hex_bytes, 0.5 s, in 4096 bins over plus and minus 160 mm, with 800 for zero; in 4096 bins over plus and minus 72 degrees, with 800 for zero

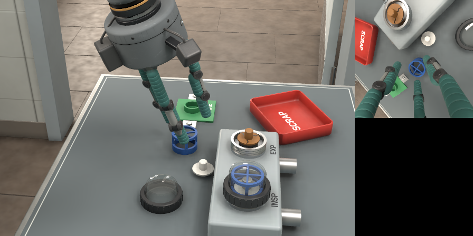R 3 448 695, 30 95 13, -13 18 -97, 54. Camera 505, -1 54 84, 100 2 0

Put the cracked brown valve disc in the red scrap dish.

92E84E73F7E2825A2CD2E
